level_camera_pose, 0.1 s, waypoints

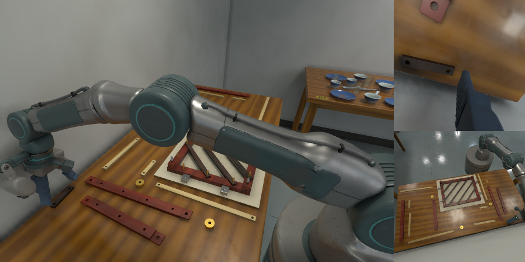R -432 531 416, -13 98 -15, -25 -18 -95, 90. Base. Camera 576, 1 56 83, 100 -2 0
R392633354487598485475482405090 B500500500

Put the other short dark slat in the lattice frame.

R391637354487598484475481405090 B501501500
